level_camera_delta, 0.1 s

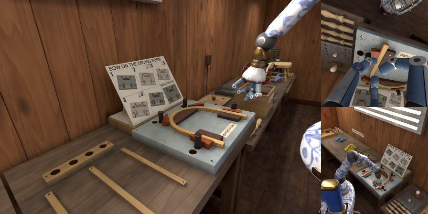R 381 287 764, -16 98 8, -79 -8 -61, 9, tips 0 0 147, 16 10 108, -17 9 108. Base. Camera 414, -2 37 93, 100 6 0

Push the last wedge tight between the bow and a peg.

R473505530484539505501i500500500m501500501 B500500500
